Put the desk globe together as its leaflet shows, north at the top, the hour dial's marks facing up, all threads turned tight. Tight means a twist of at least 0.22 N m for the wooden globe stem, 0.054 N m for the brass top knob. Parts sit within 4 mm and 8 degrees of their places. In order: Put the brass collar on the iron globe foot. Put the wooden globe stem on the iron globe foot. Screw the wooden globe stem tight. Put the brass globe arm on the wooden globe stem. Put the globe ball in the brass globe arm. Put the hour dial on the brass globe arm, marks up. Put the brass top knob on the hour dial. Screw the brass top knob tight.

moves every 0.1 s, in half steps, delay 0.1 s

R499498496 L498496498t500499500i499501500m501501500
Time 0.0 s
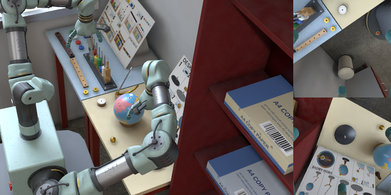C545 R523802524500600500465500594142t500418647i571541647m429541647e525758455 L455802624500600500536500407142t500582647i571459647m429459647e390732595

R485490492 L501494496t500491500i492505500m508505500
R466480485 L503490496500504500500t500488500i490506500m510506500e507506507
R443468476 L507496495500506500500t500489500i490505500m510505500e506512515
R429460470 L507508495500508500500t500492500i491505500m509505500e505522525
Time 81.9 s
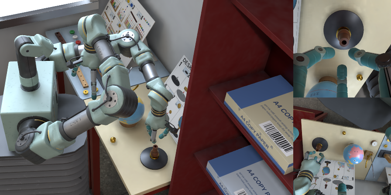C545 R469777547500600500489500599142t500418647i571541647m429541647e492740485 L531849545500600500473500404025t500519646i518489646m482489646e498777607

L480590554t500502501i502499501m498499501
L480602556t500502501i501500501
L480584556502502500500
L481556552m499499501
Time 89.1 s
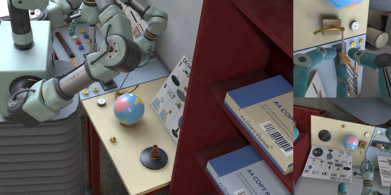C545 R469731547500600500489500599142t500418647i571541647m429541647e492694485 L507827633462592488444467424023t500520647i517490646m483490647e469745664

L478544485
L476552485
L474558484
L471558488
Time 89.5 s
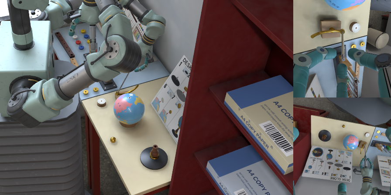C545 R469731547500600500489500599142t500418647i571541647m429541647e492694485 L504834632462592488444467424023t500520647i517490646m483490647e468748664

L473554490
L475546490
L483530492
L491514495
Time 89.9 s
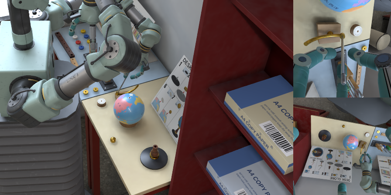C545 R469731547500600500489500599142t500418647i571541647m429541647e492694485 L500843630462592488444467424023t500520647i517490646m483490647e468754665

hold
Lt500496500i497502500m504502500
Lt500495500i496502500m504503500
Lt500495500i496502500m505503500
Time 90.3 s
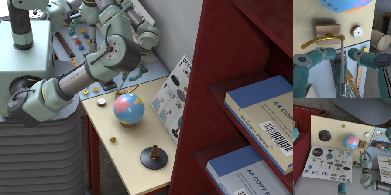C545 R469731547500600500489500599142t500418647i571541647m429541647e492694485 L499846630462592488444467424022t500519647i517491647m483490647e468755665

Lt500495500i496502500m505503500
Lt500495500i496502500m505503500
Lt500495500i496502500m505503500
Lt500495500i496503500m505503500
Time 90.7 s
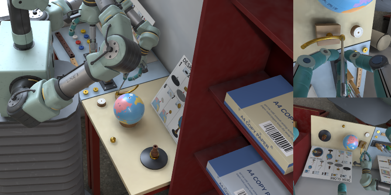C545 R469731547500600500489500599142t500418647i571541647m429541647e492694485 L499846630462592488444467424009t500512647i512493647m489494647e468755665

Li495503500
Lt500500499i495503500m500501499
Lt500497498i497501498m505503497
Lt500493496i494503495m510506494
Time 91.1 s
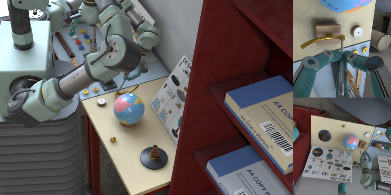C545 R469731547500600500489500599142t500418647i571541647m429541647e492694485 L499845630462592488444467424003t500510647i508495648m491495648e468755665

Lt500491496i492504494m512506493
Li492505495m511506494
hold
Lm510506495
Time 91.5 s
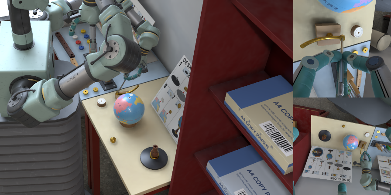C545 R469731547500600500489500599142t500418647i571541647m429541647e492694485 L499846630462592488444467424001t500508646i508495646m493495647e468755665

hold
hold
L498480498
L498458498
L499422496
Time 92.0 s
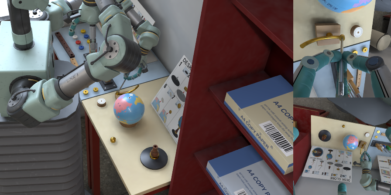C545 R469731547500600500489500599142t500418647i571541647m429541647e492694485 L499844630462592488444467424001t500508646i508496646m493495647e468755665

L499394494
L501374482500502500500t500492496i490506494m511507493
L504368470500506500500t500491495i489506493m512508492
L509372451500508500500t500490495i487507492m513509491e515428478
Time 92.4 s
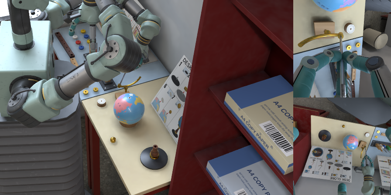C545 R469731547500600500489500599142t500418647i571541647m429541647e492694485 L500828628462592488444467424001t500508646i508496646m493495647e465747667

L515378433500510500500
L518390414500512500500
L522404398500512500500
L524432384500514500500
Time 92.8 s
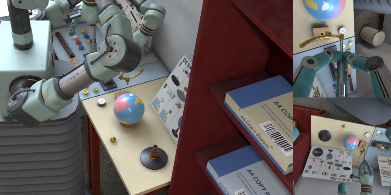C545 R469731547500600500489500599142t500418647i571541647m429541647e492694485 L502809618462592490439467428001t500508646i508496646m493496647e468735663

L528458375500514500500
L528492369500514502500
L531520367500512500500
L530546373500512500500
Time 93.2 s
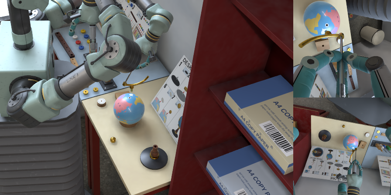C545 R469731547500600500489500599142t500418647i571541647m429541647e492694485 L507803598461592494434467433001t500508646i508496646m493496647e479731650

L529566381500512500500
L523584394500512500500
L517596403500512500500
L515596407498512500500
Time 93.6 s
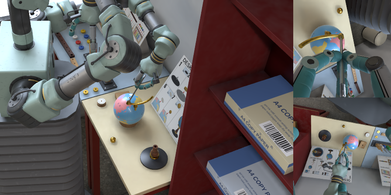C545 R469731547500600500489500599142t500418647i571541647m429541647e492694485 L512814579460592497429467438001t500508646i508496646m493496647e491737634

L515584409498510498500
L515556419
L513530433500504498500
L508510459
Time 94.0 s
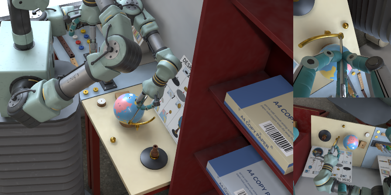C545 R469731547500600500489500599142t500418647i571541647m429541647e492694485 L515828565460592499426467442001t500508646i508496646m493496647e498748620

hold
hold
hold
hold
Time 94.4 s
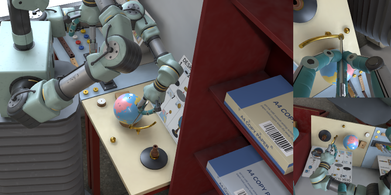C545 R469731547500600500489500599142t500418647i571541647m429541647e492694485 L516828561460592499426467442001t500508646i508496646m493496647e500750614

hold
hold
hold
hold
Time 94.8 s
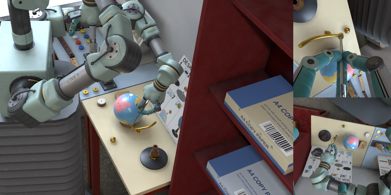C545 R469731547500600500489500599142t500418647i571541647m429541647e492694485 L516828561460592499426467442001t500508646i508496646m493496647e500750614

hold
B499500501
B491498507
B477494518
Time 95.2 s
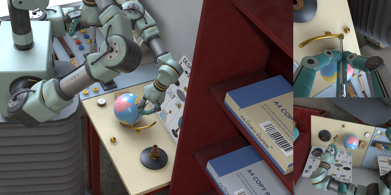C545 R469731547500600500489500599142t500418647i571541647m429541647e492694485 L516829561460592499426467442001t500508646i508496646m493496647e500750614

B461490530
B450487539
B445486542
B447486540
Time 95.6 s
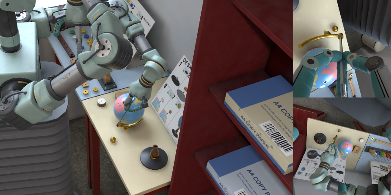C545 R453731547499600500481500598142t500418647i571541647m429541647e483693487 L498829565460592495431467436001t500508646i508496646m493496647e481749617

B456488534
B471492523
hold
hold
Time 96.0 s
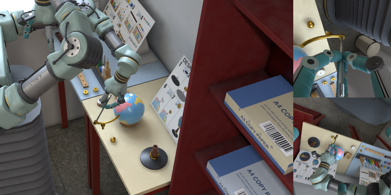C545 R433730543501600500472500596142t500418647i571541647m429541647e470694487 L478827565462592492437468430001t500508646i508496646m493496647e456750616

hold
hold
hold
hold
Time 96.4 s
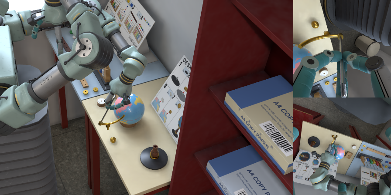C545 R439731545499600500473500596142t500418647i571541647m429541647e471694487 L483829567460591492437466430001t500508646i508496646m493496647e456750615

hold
hold
hold
hold
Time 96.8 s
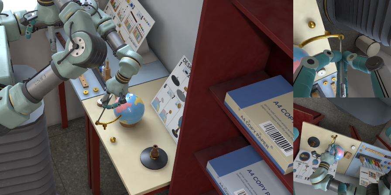C545 R435730544500600500472500596142t500418647i571541647m429541647e470694488 L480828566461592492436467430001t500508646i508496646m493496647e455750616

hold
hold
hold
R492498497 L501484494503490496500
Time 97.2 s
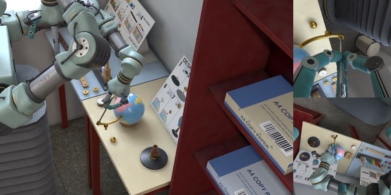C545 R437731544499600500473500596142t500418647i571541647m429541647e470694487 L481829566461592492437467430001t500508646i508496646m493496647e455750616

L516474490507476495500
L543462480512450489500
L567460471516426486500
L584462461517404482500
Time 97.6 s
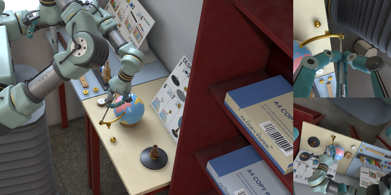C545 R437731544500600500472500596142t500418647i571541647m429541647e470694487 L485825564466593490448472419001t500508646i508496646m493496647e455748615

L589468458515390480500
L589474458511382481500
L584478459504378482500
L584482461498378486500
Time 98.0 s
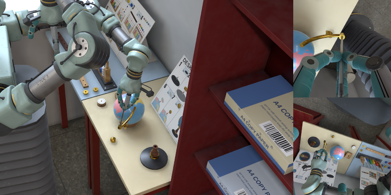C545 R437731544500600500473500596142t500418647i571541647m429541647e470694487 L500820557484597482503482402001t500508646i508496646m493496647e456747612

L584484459491378489500
L591486458485378492500
L593490456481380493500
L593500458477390495500
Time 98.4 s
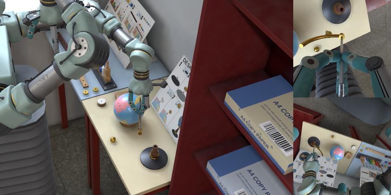C545 R437731544500600500473500596142t500418647i571541647m429541647e470694487 L516818550506596474564476427001t500508646i508496646m493496647e458749610

L584512461477408495500
L558524472482436496500
L530530484488462498500
L509524493
